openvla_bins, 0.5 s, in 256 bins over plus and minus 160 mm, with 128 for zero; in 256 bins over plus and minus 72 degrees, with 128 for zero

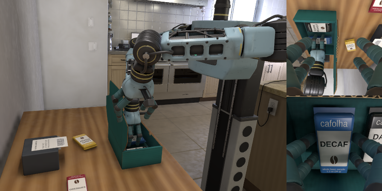R -53 183 951, -5 95 29, 37 29 -88, 51, tips 19 -34 131, 19 33 131, -19 33 131, -19 -34 131. L -33 50 680, -21 74 63, -93 6 -37, 67, tips 19 42 131, 19 -42 131, -19 -42 131, -19 42 131. Base. Camera 484, 5 -96 -29

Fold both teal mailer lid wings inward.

128 131 129 128 128 128 82 128 128 128 128 128 128 128 128 128 128 128 128 129 128 128 128 128 128 154 128 128 128 128 128 128 128 128 128 128 128 128 128 128 128
